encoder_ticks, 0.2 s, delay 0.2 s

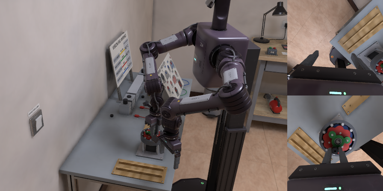R joints 73 0 -106 86 -73 -16 51, 353 72 136, 0 0 -100, -82 -58 0, 22. L joints 90 76 -122 120 -62 -15 -29, 328 322 170, -1 -1 -100, 36 -93 0, 109. Torso joints 879. Base. Camera 607 1370 1069, -13 -87 -47, -99 13 3
2876,2043,840,3022,1222,1865,2624,22,3074,2913,658,3419,1346,1875,1724,109,879,0,0,2048

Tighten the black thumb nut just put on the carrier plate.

2876,2045,840,3024,1221,1865,2703,0,3075,2913,658,3420,1345,1875,1725,109,878,0,0,2048
